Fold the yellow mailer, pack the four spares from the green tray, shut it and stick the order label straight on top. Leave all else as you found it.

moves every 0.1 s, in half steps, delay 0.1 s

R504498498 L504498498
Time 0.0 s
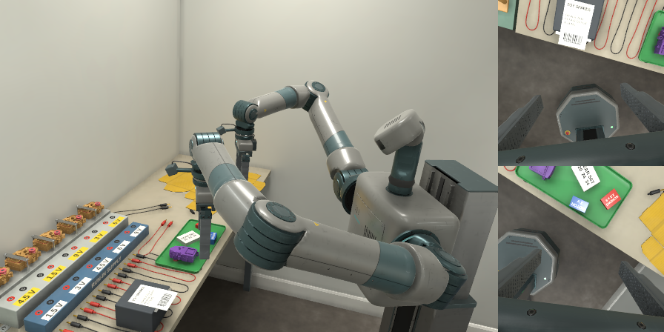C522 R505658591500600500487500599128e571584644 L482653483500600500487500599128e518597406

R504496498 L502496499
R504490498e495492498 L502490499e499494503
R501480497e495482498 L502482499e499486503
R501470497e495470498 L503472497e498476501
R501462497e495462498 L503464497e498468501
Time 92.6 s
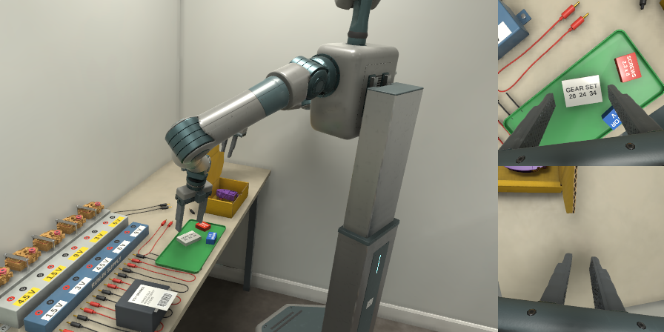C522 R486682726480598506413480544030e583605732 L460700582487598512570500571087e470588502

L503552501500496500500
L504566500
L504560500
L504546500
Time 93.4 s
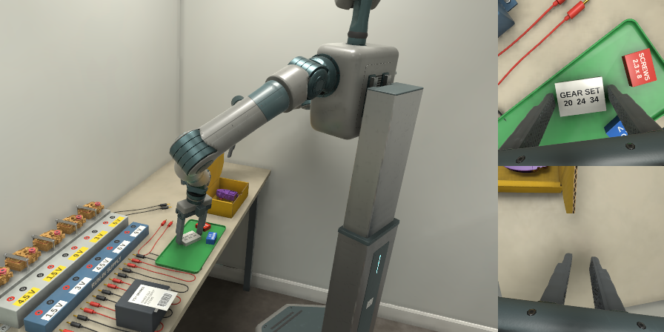C522 R486682725480598506413480544030e583605732 L460714582488599512569500572087e472598505

L502498499500500500497
hold
hold
L503496501500500500497
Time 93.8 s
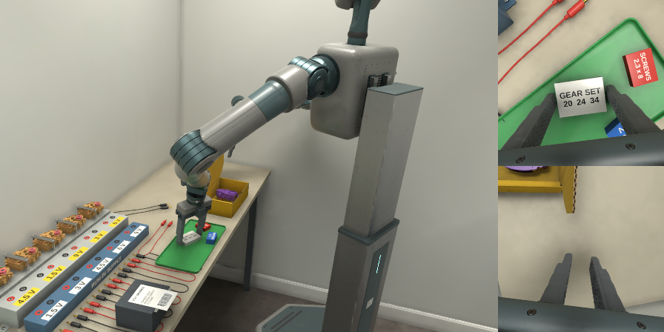C522 R486682726480598506413480544030e583605732 L460714582488599512569500572084e472598505

hold
L503498501500500500497
L502498499
L502498499501500502497
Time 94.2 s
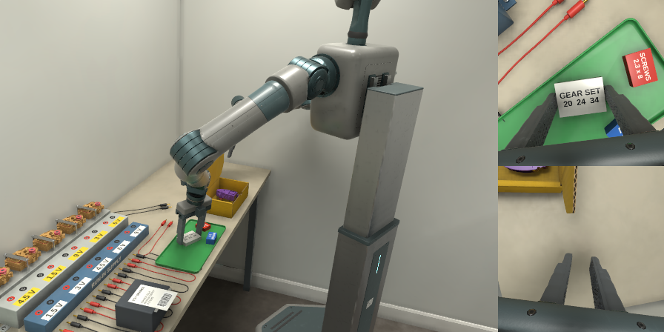C522 R486682726480598506413480544030e583605732 L460714582488599512569500572078e472598505

hold
L503498501500500500497
hold
hold
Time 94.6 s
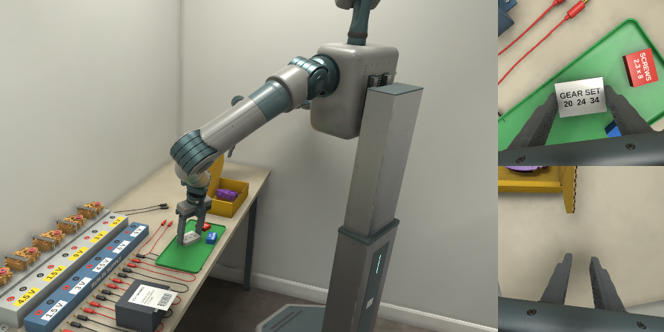C522 R486682725480598506413480544030e583605732 L460714582487598512569500572074e472598505

hold
hold
L502468499
L503436503
L508408523501496502500e481458497
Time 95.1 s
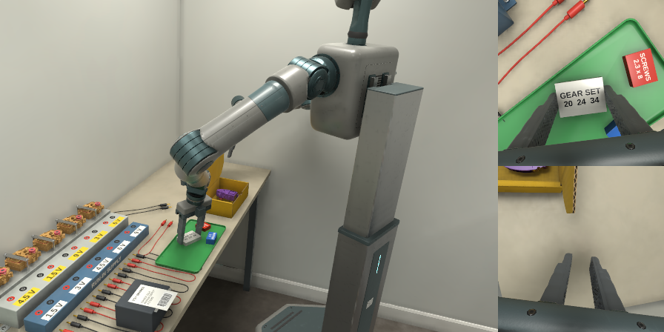C522 R486682725480598506413480544030e583605732 L460712582488599512569500572074e472596504

L518406547500492500500
L530424579500488500500
L536448602500486500500
L541466620500484500500
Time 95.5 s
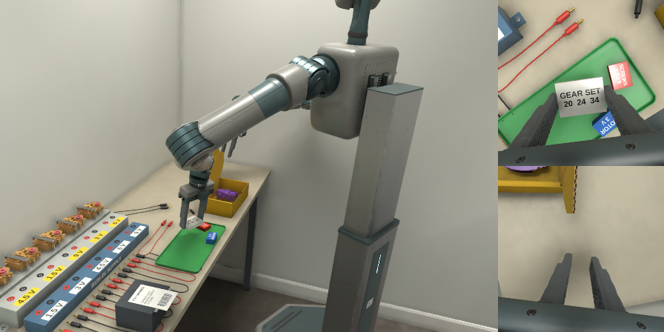C522 R486682725480598506413480544030e583605732 L463698591487598511566500575074e469596508

L542474626500482500500
L543476625500480500500
L543478625500480500500
L542480626500480500500e501580628
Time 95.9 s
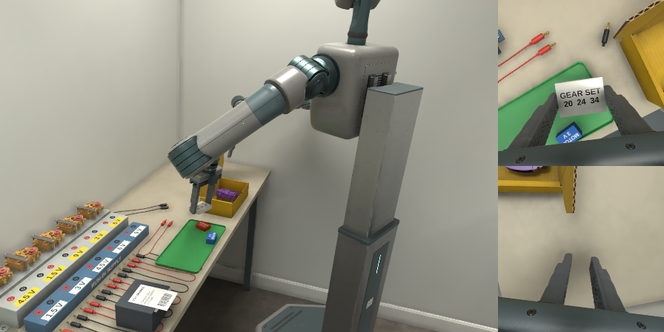C522 R486682726480598506413480544030e583605732 L469693612486599510557500582074e469612525

L538486627500478500500
L535492626500474500500
L533500627501472502500
L532504628501470502500
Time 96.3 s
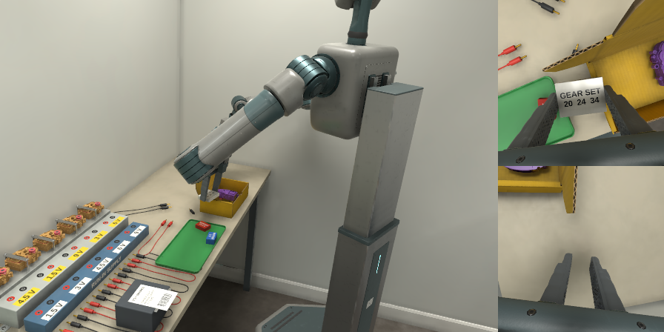C522 R486682726480598506413480544030e583605732 L475692634485599508545500589074e471625548

L529506623501470502500
L522502586500478500500
L513500545
hold
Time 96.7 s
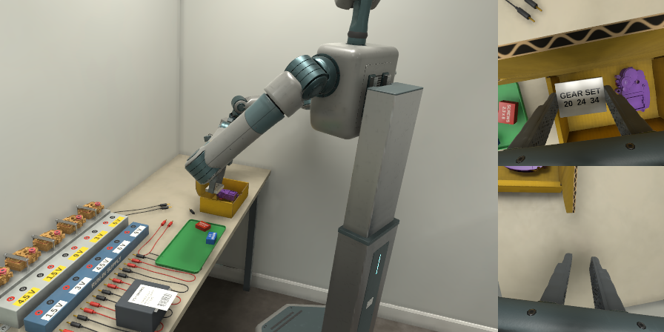C522 R486683726480598506413480544030e583605732 L479693652484599505530501595074e475632566

hold
hold
hold
hold
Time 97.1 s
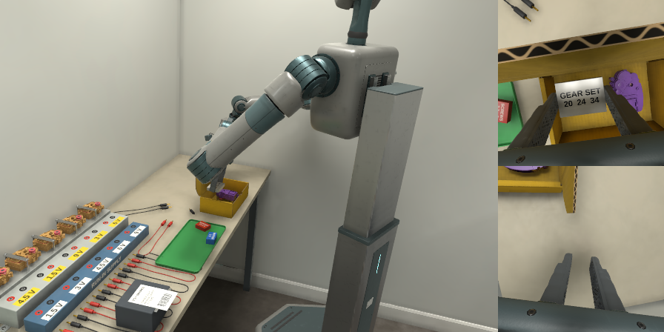C522 R486682725480598506413480544030e583605732 L479693653484599505530500595074e475632566

L502538499e507506501
L502574499501498502500e517516499
L503598497
L502594499
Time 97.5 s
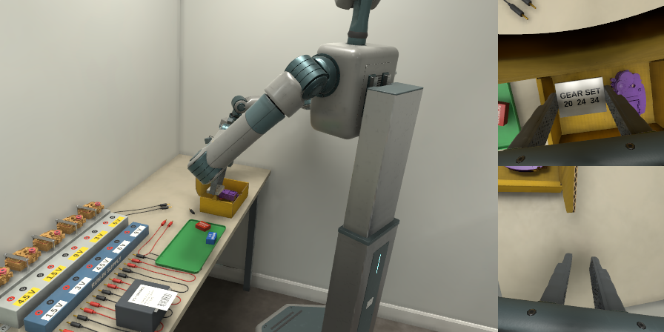C522 R486682726480598506413480544030e583605732 L479700653483599505529500596074e478634566

L502576499500500500500
L502556499
L502532499
L501514497500500500510
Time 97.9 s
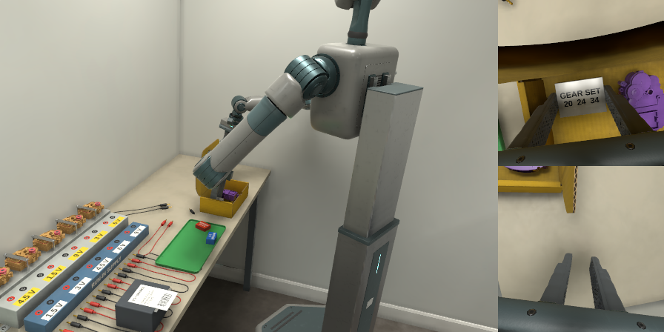C522 R486682726480598506413480544030e583605732 L479713653484599504529501596074e481637566

L502502499
hold
hold
L502494499
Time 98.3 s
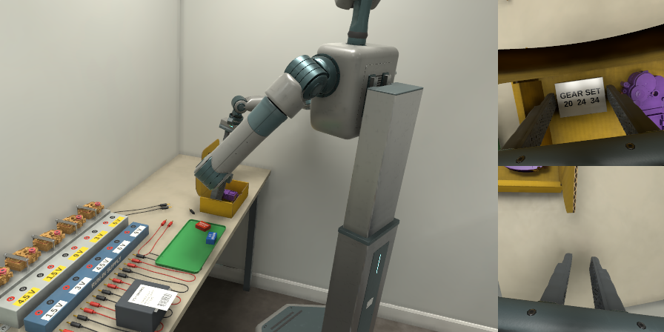C522 R486682726480598506413480544030e583605732 L479715653484599504529501596084e481637566

L502476499
L502452499
L502424499
L501404497500500500497e468472503
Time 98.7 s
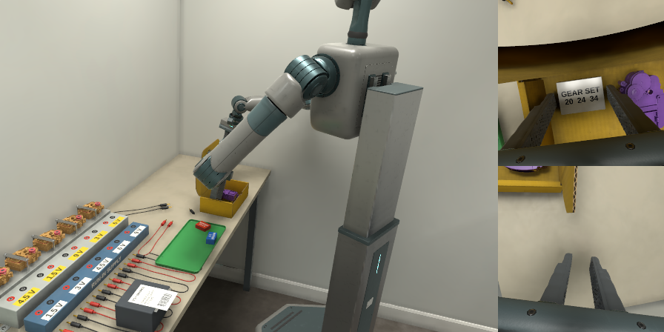C522 R486682726480598506413480544030e583605732 L479708653484599505529500596084e480636566

L500394485500502500500
L498396466500506500497
L497430427500510500500
L494466396500516500497
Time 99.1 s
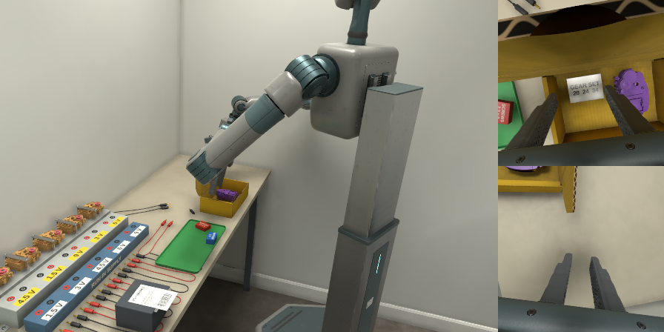C522 R486683726480598506413480544030e583605732 L478691648483598506532500595078e474630561

L490496371498520501500
L486508367498522501497
L481518366499522498500e484438367
L477524371499522498497e486428371
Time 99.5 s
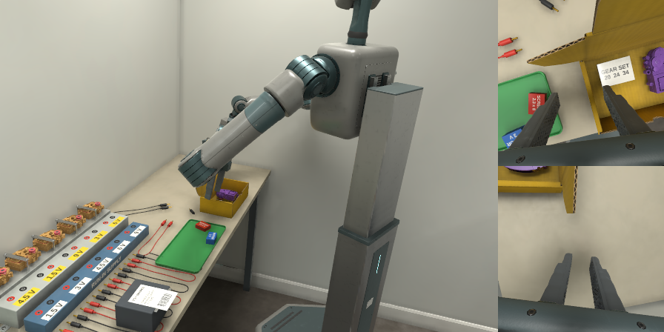C522 R486682725480598506413480544030e583605732 L476692626484598508543500590072e471622538

L469530374500522500500
L469532383500522500497
L479524417500516500500
L490510456500508500497
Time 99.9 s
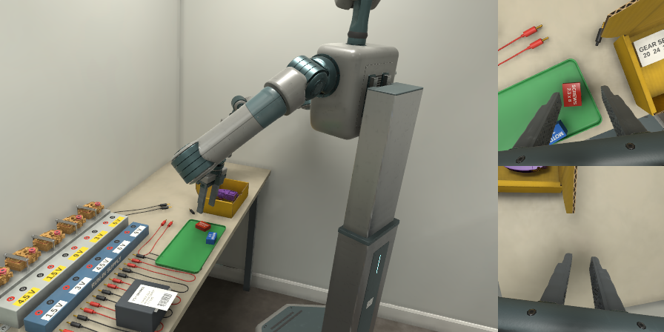C522 R486682725480598506413480544030e583605732 L471697606485598510554500584066e470610518

hold
L502498499498500501497
hold
L502498499498500501497
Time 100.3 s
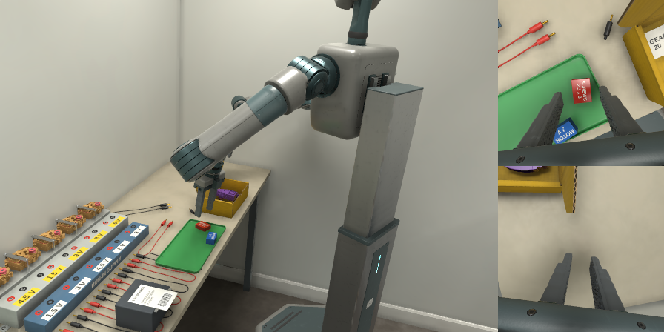C522 R486683726480598506413480544030e583605732 L471698605485598509555500584060e470609517

L502498499
L502498499500500500497
L506514498500502500500
L510542493500506500497
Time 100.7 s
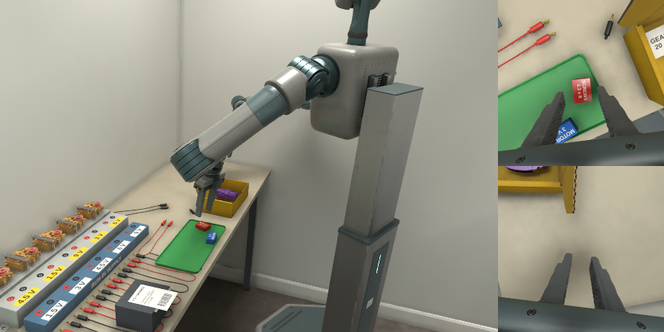C522 R486682725480598506413480544030e583605732 L471698605485599509555500583054e470609517

L513564490500506500500
L511570491500506500497
L508560494
L503546497
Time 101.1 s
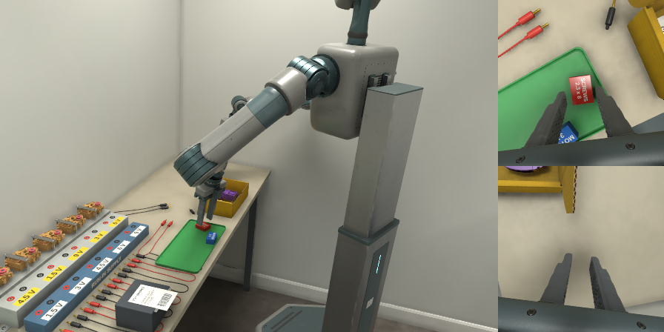C522 R486682725480598506413480544030e583605732 L472709603486599509558500581048e473613518

L504530498
hold
L503504501
hold
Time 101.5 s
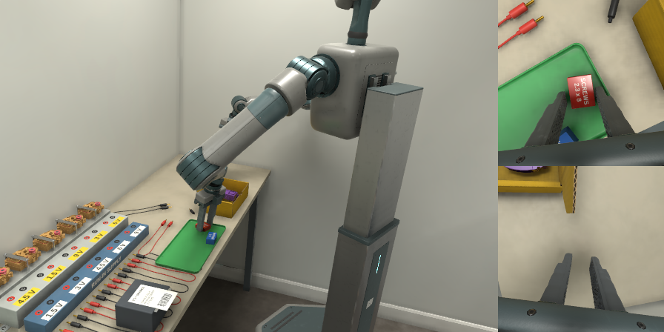C522 R486682726480598506413480544030e583605732 L472714603486599510558500581048e474615518

L502498499501500502497
hold
hold
L503498501500500500497
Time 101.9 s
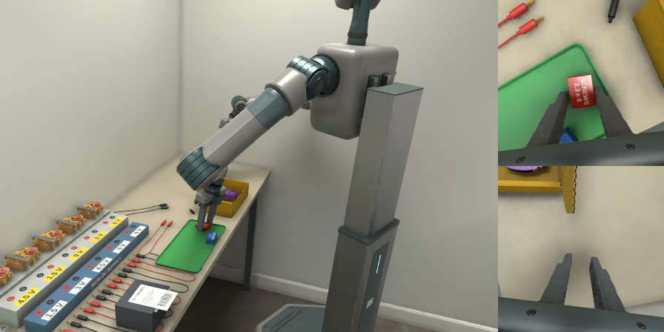C522 R486682725480598506413480544030e583605732 L472714603485598510558500581045e475615518

hold
L503498501500500500497
hold
L502498499500500500497
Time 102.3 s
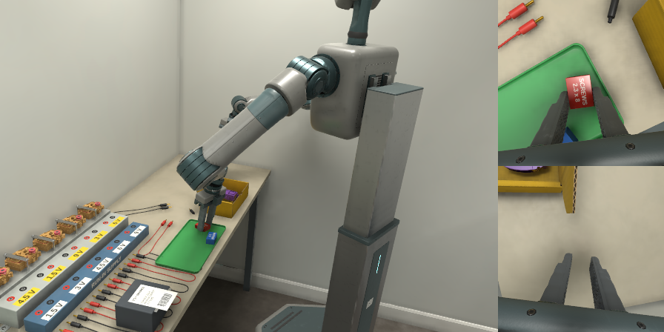C522 R486682726480598506413480544030e583605732 L472714603486598510558500581039e475615518

hold
hold
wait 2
L502464499
L503430501
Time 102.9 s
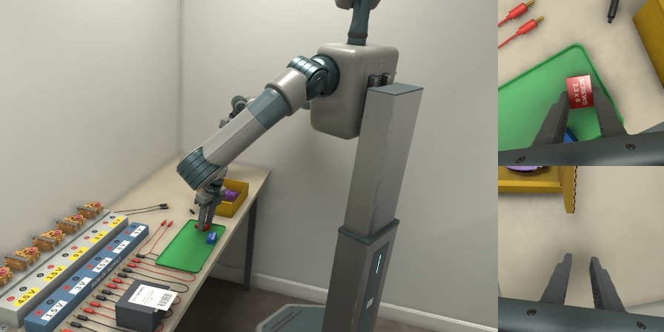C522 R486682726480598506413480544030e583605732 L472713603486599510558500581037e474615518

L505394511500498500500e471458497
L511382526500494500500
L521398558500488500500
L532430593500482500500
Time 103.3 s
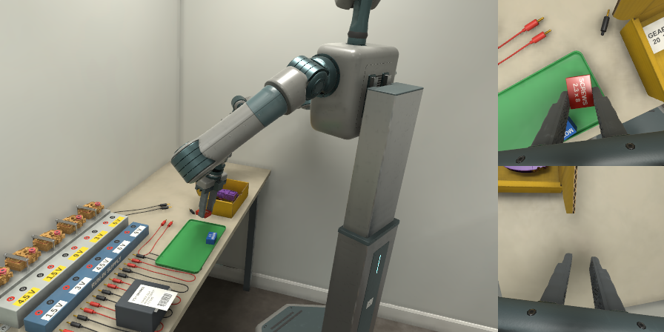C522 R486682725480598506413480544030e583605732 L473695607485598510556500583037e470609519

L539464620500476500500
L538484632500474500500
L531498637500474500500
L525504638500476500500e519566653
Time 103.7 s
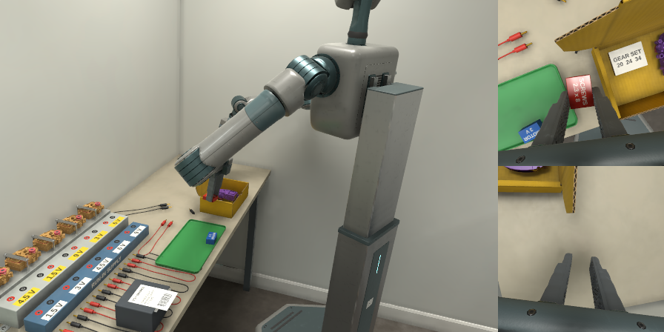C522 R486683726480598506413480544030e583605732 L478691628485599507543500590037e471623540

L520506637500476500500
L515506631501478502500
L512504593
L508502549501492502500
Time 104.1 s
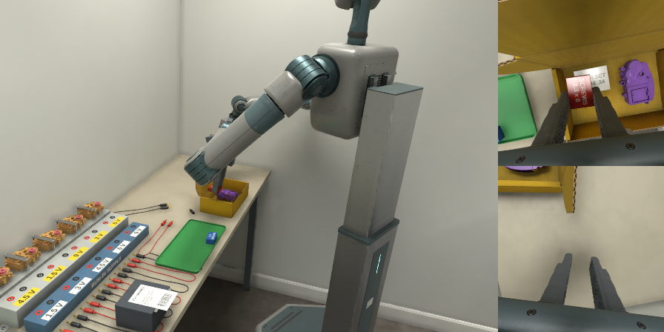C522 R486683726480598506413480544030e583605732 L481692650484599505531500595037e475632564

hold
hold
hold
hold
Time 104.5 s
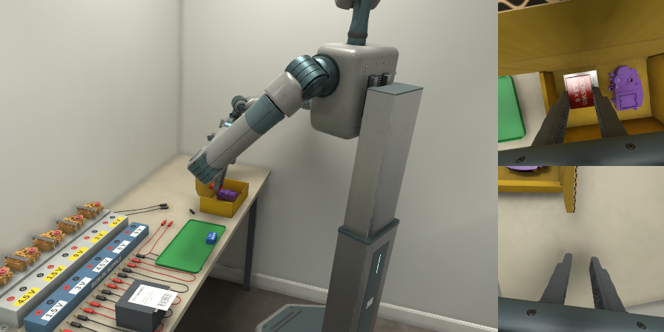C522 R486682725480598506413480544030e583605732 L481692652483598505530500595037e476632566

hold
hold
L499498498
hold
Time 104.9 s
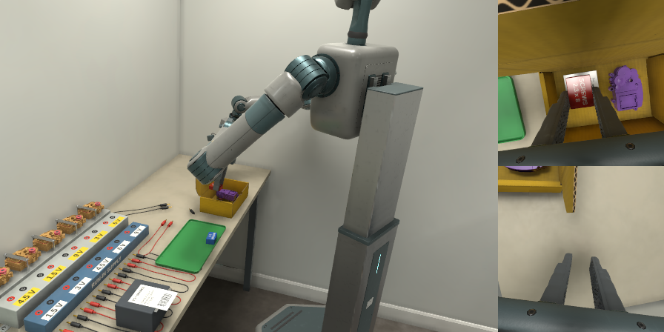C522 R486682726480598506413480544030e583605732 L481692652483598505530500595037e476632566

hold
hold
hold
L503532501
L504564498500498500500
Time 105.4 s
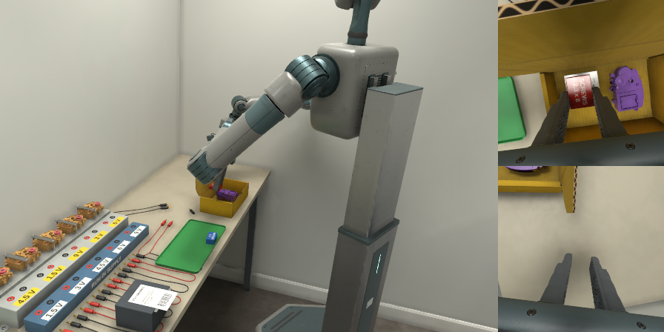C522 R486682726480598506413480544030e583605732 L481693652483598505530500595037e476632565

L504584498
L504578498
L502560499
L504544498e508506503
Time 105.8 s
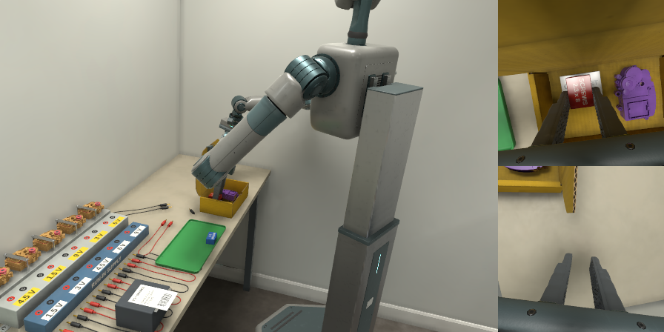C522 R486682726480598506413480544030e583605732 L481707652483599505529500596037e480636565

L502524499e502502504
L502510499500500500510
hold
hold
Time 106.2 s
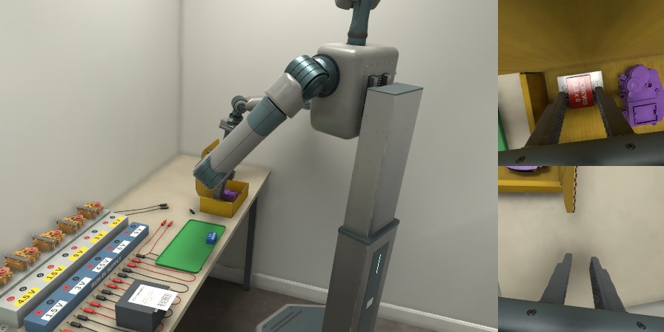C522 R486682726480598506413480544030e583605732 L481710652483599505529500596047e481636565

hold
L502494499
L502476499
L502456499
L502438499
L504430498500500500503
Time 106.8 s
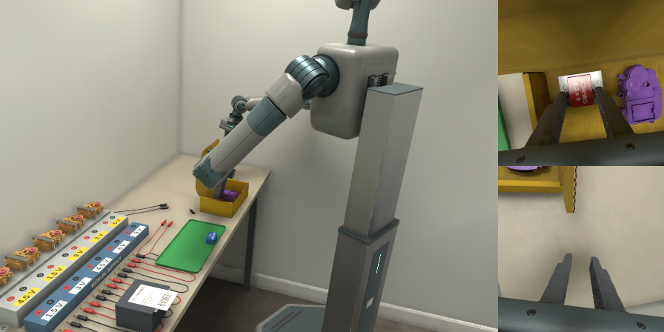C522 R486682726480598506413480544030e583605732 L481706652483599505529500596047e479635565

L506418484
L513414464500498500509
L524436431500494500500e485482450
L538468401500492500515e494488422
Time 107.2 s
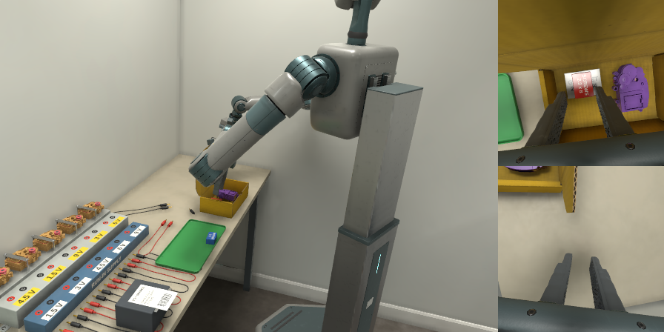C522 R486683726480598506413480544030e583605732 L482693649483598505529500596047e476632561

L542494380500490500500
L542504371500490500503
L529508370498490501500
L516512371497492499500
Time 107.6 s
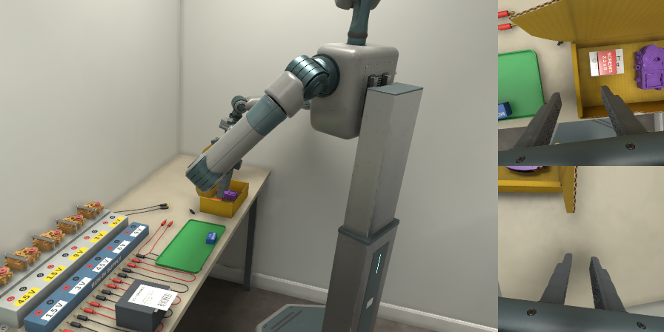C522 R486682725480598506413480544030e583605732 L489691629483598505523499597066e478630542

L494516372497492499500
L479518372499492498500e492430377
L468518372500492500500e490416382
L465518374500492500500
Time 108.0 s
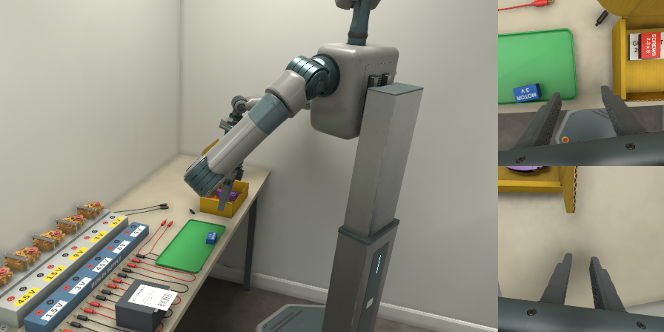C522 R486682726480598506413480544030e583605732 L488694607483599503518500598066e477620520

L465520374500492500500
L466518382500492500500
L477512416
L488504457
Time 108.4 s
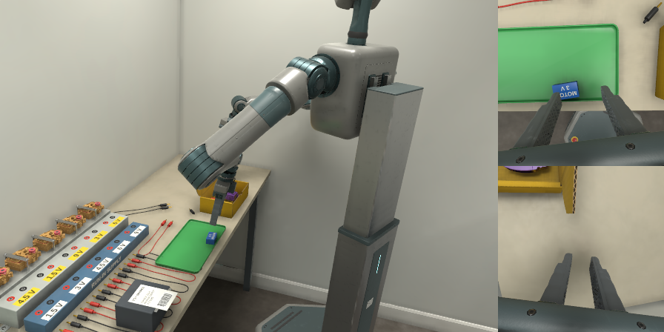C522 R486682725480598506413480544030e583605732 L482698586483599502514500599066e477604504

hold
hold
hold
hold
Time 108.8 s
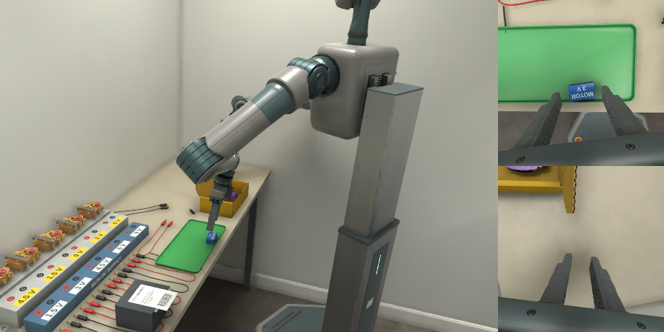C522 R486683726480598506413480544030e583605732 L480698583483599502513500599066e477603503

hold
hold
L504498500
hold
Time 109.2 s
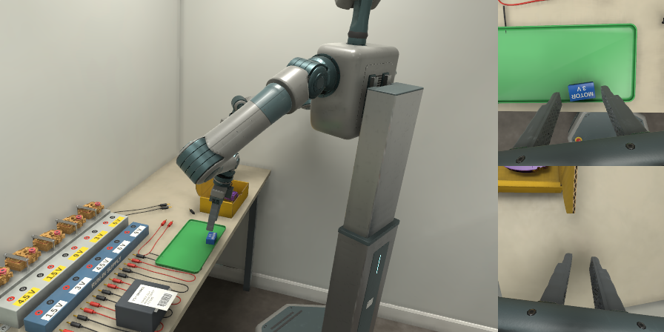C522 R486682726480598506413480544030e583605732 L481698583483599502513500599066e477603503

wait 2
L504526498
L504554498
L504566498
L504560498
